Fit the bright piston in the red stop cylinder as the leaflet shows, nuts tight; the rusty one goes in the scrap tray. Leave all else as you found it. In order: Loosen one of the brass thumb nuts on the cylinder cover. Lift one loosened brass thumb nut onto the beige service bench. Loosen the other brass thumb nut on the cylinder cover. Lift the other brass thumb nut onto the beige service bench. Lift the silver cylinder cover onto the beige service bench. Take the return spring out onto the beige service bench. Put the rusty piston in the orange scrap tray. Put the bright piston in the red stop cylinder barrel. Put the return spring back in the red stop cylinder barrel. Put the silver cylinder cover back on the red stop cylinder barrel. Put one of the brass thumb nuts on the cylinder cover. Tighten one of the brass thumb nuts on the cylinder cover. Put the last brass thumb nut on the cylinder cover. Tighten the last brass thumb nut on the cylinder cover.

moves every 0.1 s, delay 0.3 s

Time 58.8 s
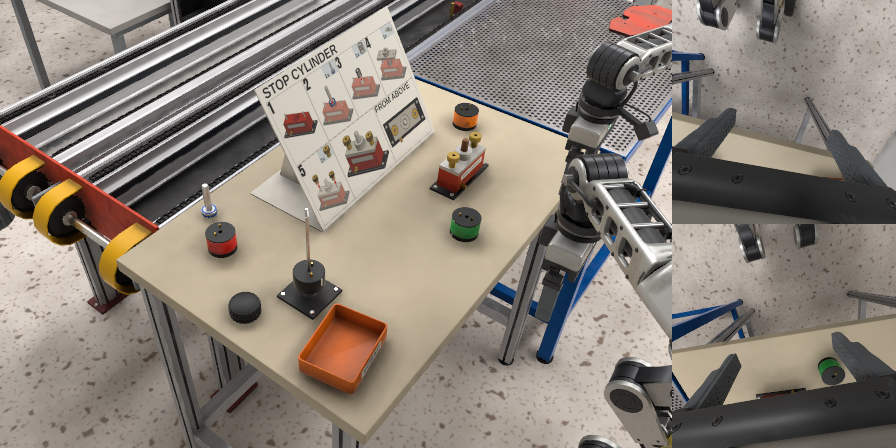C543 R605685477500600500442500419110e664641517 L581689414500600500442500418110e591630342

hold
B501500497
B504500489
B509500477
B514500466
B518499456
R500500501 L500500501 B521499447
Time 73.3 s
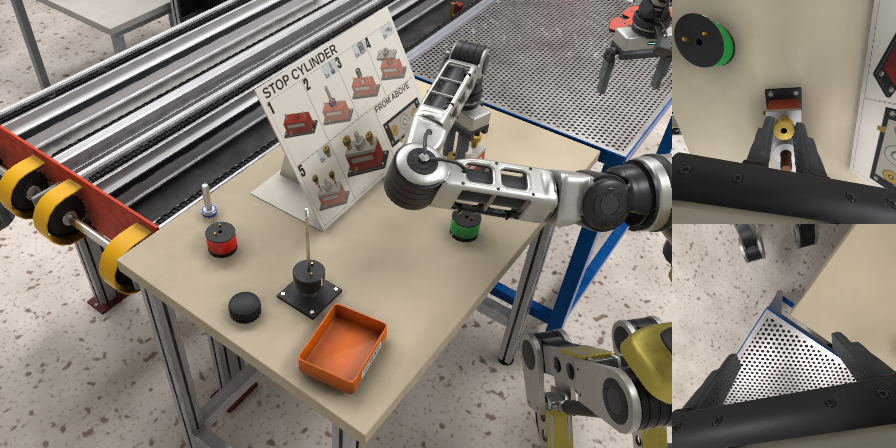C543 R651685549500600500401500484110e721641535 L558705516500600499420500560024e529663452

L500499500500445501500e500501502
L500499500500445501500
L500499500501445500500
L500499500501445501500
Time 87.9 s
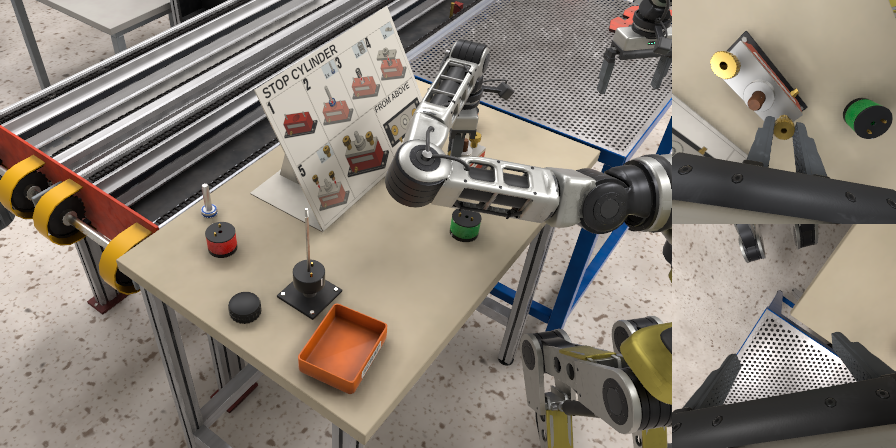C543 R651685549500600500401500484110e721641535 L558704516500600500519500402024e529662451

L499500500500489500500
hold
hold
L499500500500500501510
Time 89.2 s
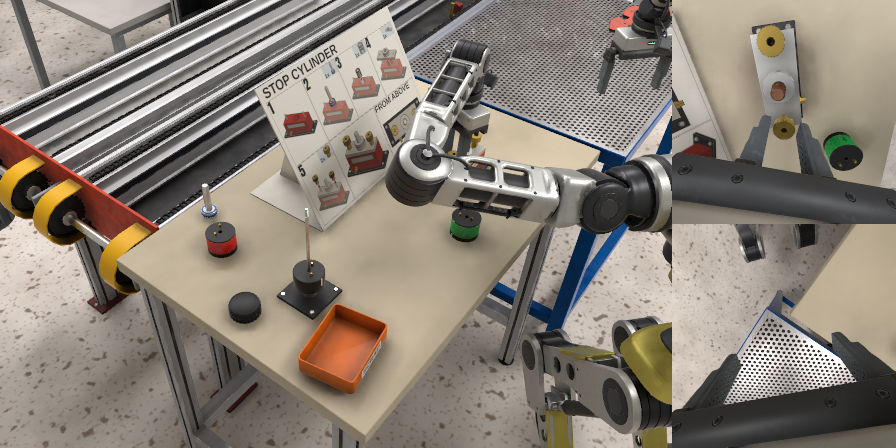C543 R651685549500600500401500484110e721641535 L558704516500600500523500403033e529662451

L500500500499555500500
L500500500499555500500e499504502
L500500500500555500500
L500501500500555500500
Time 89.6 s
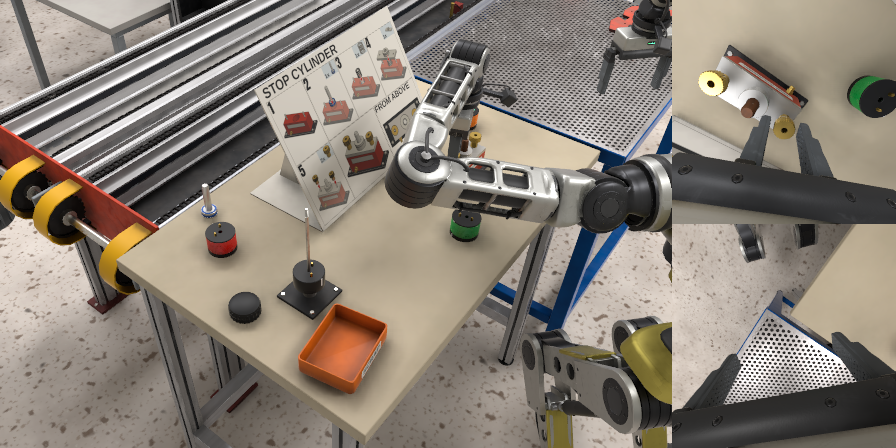C543 R651685549500600500401500484110e721641535 L558704516500600500452500412033e529662452

L500500500500555500500
L500500500499555500500
L500500500499554500500
L500500500500554500500
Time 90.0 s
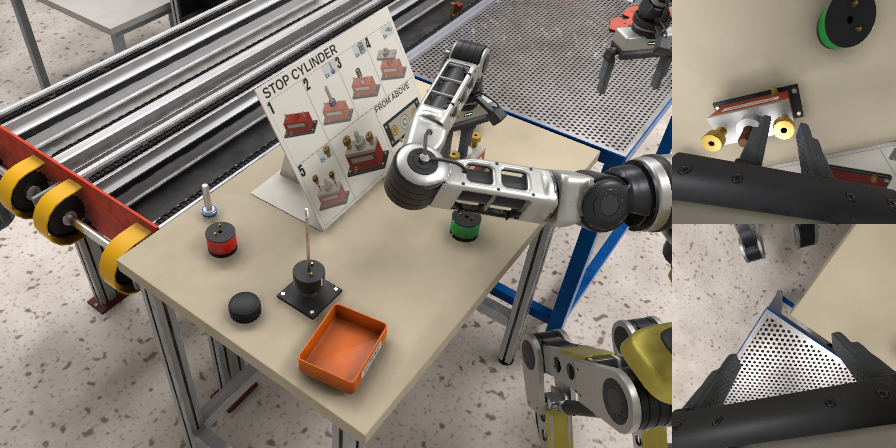C543 R651685549500600500401500484110e721641535 L558704516500600500403500477033e529664452

L500500500500555500500
L500500500500555500500
L500500500500555500500
L500500500499555500500e499503501
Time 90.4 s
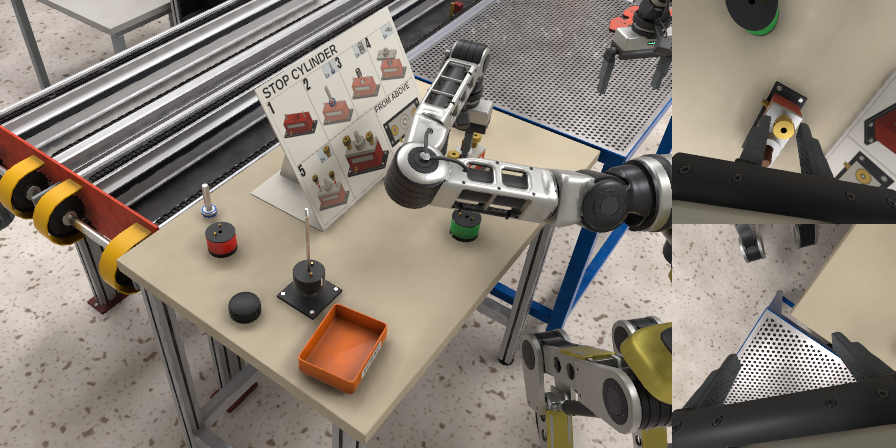C543 R651685549500600500401500484110e721641535 L558704516500600500417500556033e529663452

L500500500499555500500
L500500500500555500500
L500500500500555500500
L500500500500555500500
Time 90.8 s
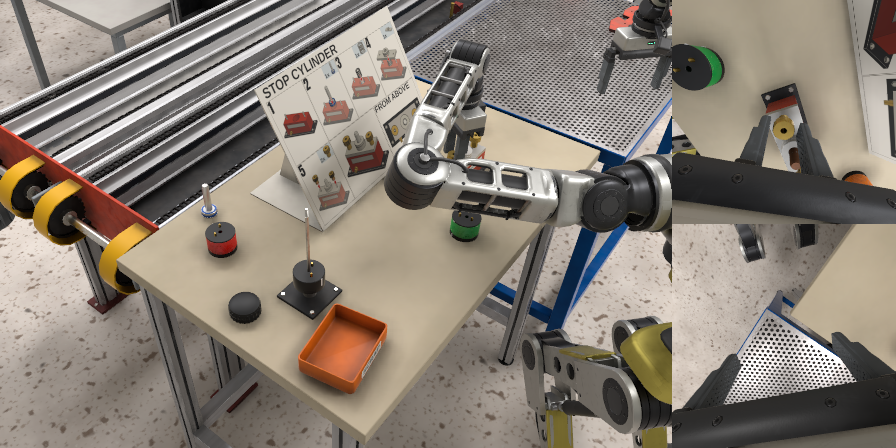C543 R651685549500600500401500484110e721641535 L558704516500600500487500599033e529664452

L500500500500555500500
L500500500500555500500
L500500500499555500500
L500500500499555500500e500502503
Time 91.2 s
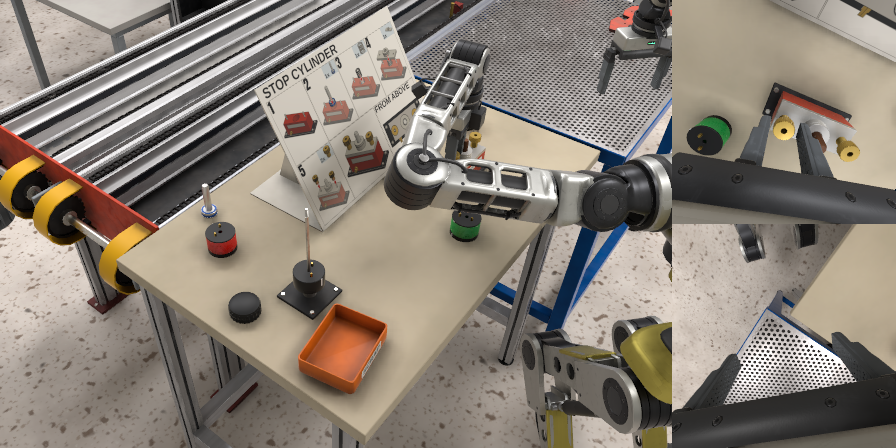C543 R651685549500600500401500484110e721641535 L558704516500600500565500576033e529664452

L500500500500542500500
L500500500500520500500
L500500500
hold
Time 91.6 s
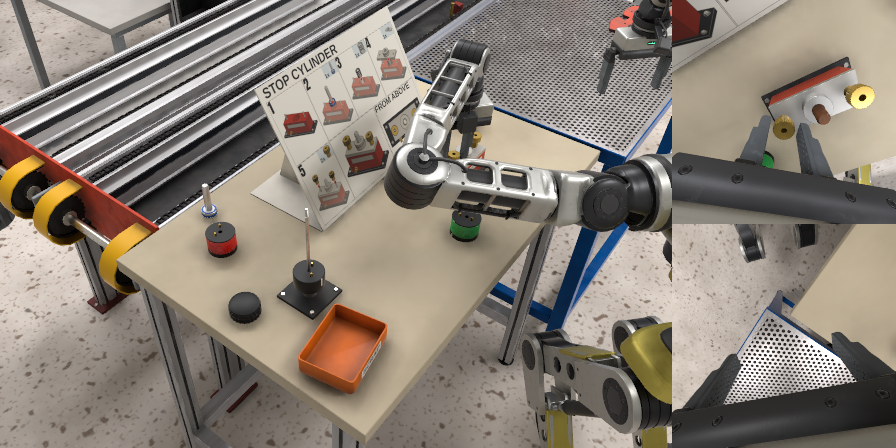C543 R651685549500600500401500484110e721641535 L558704516500600500600500505033e529665452

L500500500500500500468
L500500500
hold
hold
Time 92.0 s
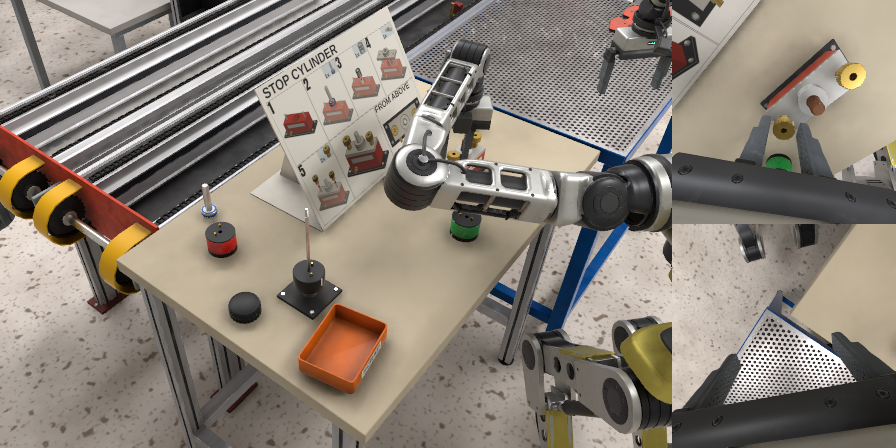C543 R651685549500600500401500484110e721641535 L558704516499600500600501495027e529665452

L500500500500487500500
L500500500500465500500
L500500500500450500500
L500500500501446500500
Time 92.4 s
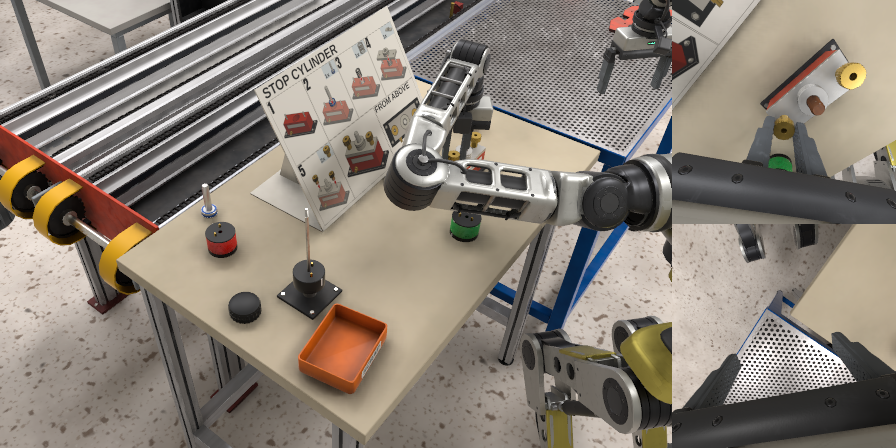C543 R651685549500600500401500484110e721641535 L558704516499600500599501510024e529664452

L500500500501445500500
L500500500501445500500e500502500
L500500500500445500500
L500500500500445500500
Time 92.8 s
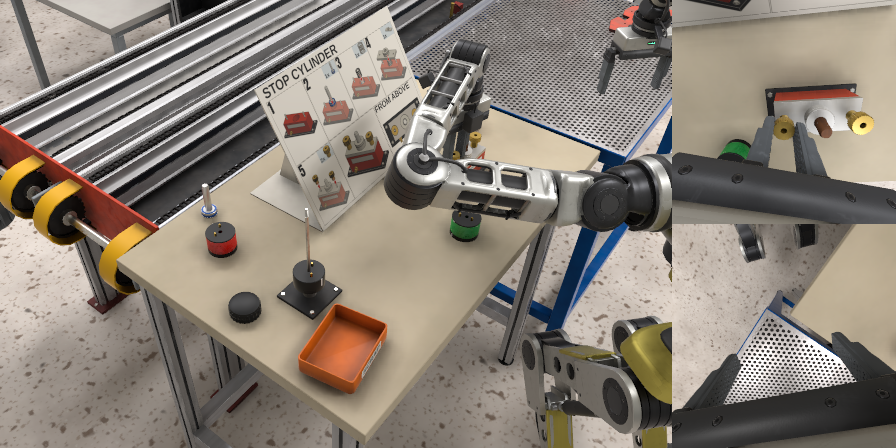C543 R651685549500600500401500484110e721641535 L558704516500600500568500573024e529664452

L500500500501445500500
L500500500501445500500
L500500500501445500500
L500500500500445500500e500502502
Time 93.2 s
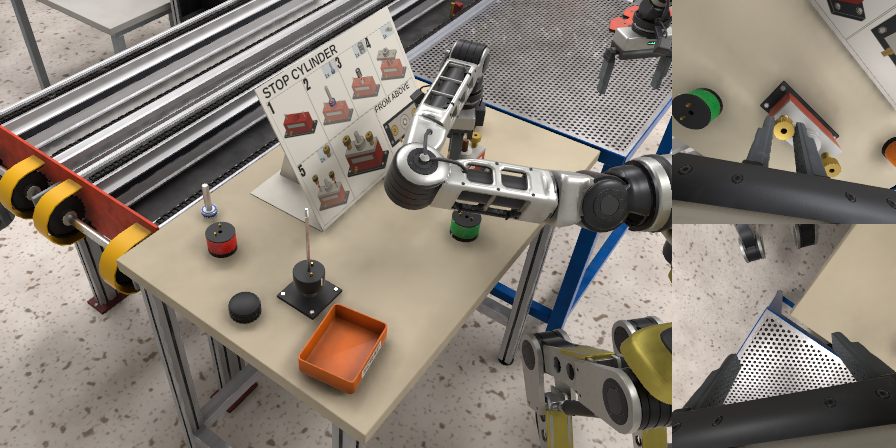C543 R651685549500600500401500484110e721641535 L558704516500600500492500600024e529664452

L500500501500445501500
L500500500501445501500
L500500500501445501500
L500499501501445500500
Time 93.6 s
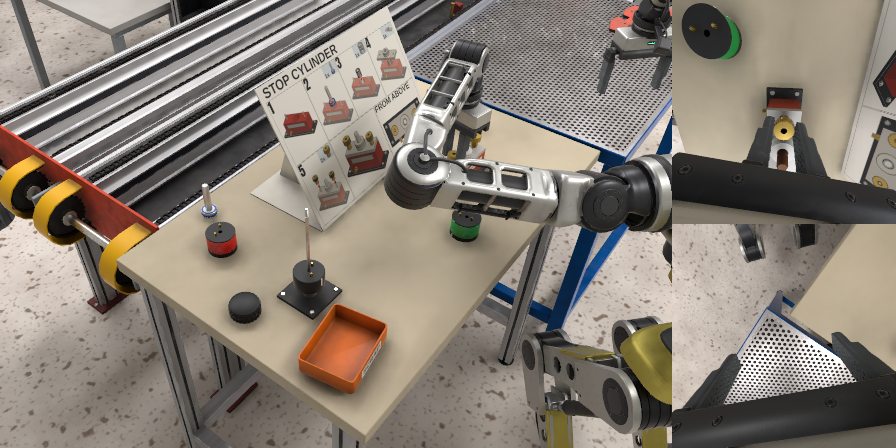C543 R651685549500600500401500484110e721641535 L558704516500600499420500560024e529664452

L500499501501445500500
L500499501501445501500
L500498501500445501500e499502501
L500498500500445501500
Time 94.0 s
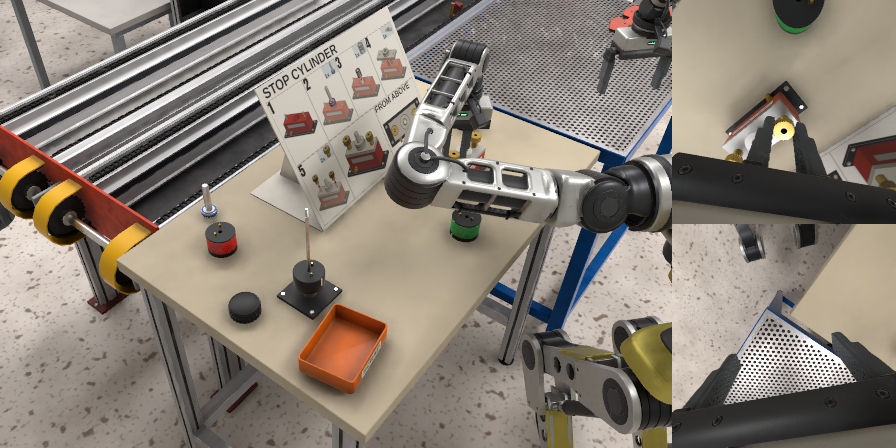C543 R651685549500600500401500484110e721641535 L558704516500600500402500481024e529663452

L499497500501445501500
L499496500501445501500
L500496500500445500500
L500499500500445500500
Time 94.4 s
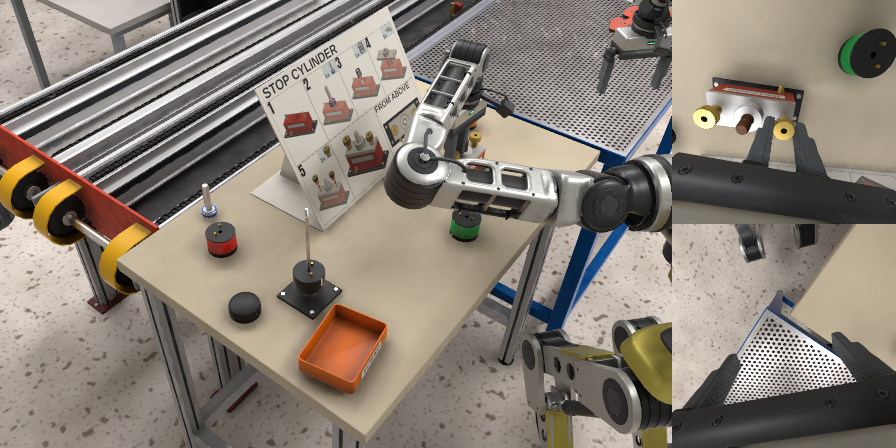C543 R651685549500600500401500484110e721641535 L558704516500600500448500414024e529663452

L500499500500445500500
L500499500500445500500
L500500500500457501500
L500500500500480501500
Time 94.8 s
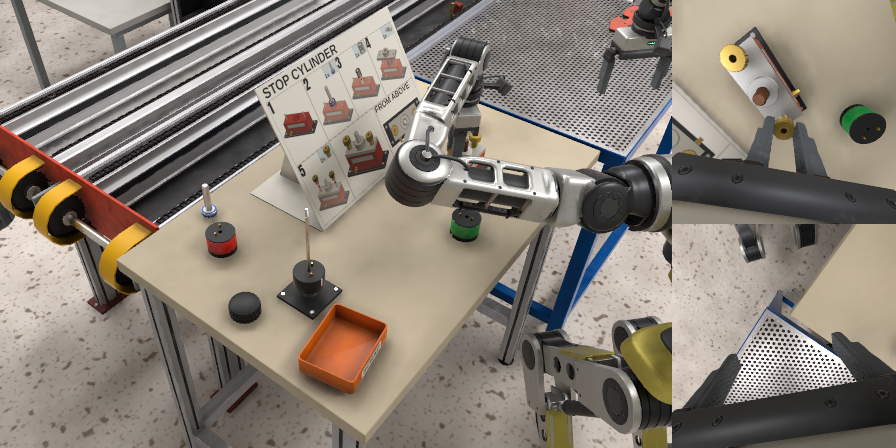C543 R651685549500600500401500484110e721641535 L558703516500600500539500408024e529662452

hold
hold
L500488500
L499476500500503499500e501495502
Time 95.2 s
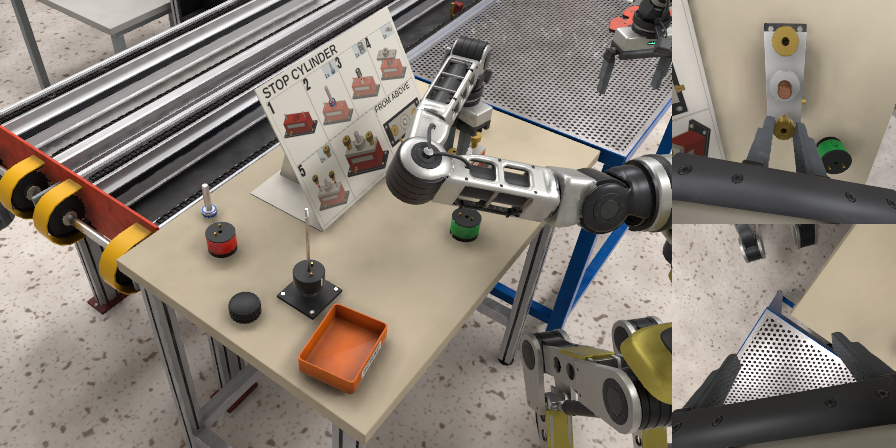C543 R651685549500600500401500484110e721641535 L558703516499600500563500422024e530661452

L494474498500518500500
L487480495500535500500
L483487494500546500500
L482496494499552500500
